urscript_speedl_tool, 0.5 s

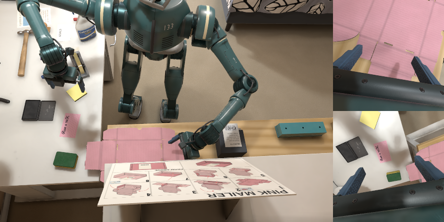R -322 937 546, 0 100 0, 99 0 -10, 110. L 124 1095 322, -57 80 -16, -19 6 98, 110. Base. Camera 1223, 7 90 44, 100 -8 0

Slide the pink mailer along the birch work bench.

speedl(in_tool([0.000, 0.000, 0.000, 0.00, 0.00, 0.00]), a=5) # right
rq_move(0) # right
speedl(in_tool([0.003, -0.001, 0.017, 0.00, 0.05, -0.12]), a=5) # left
rq_move(0) # left
set_base([0.000, 0.000, 0.000])
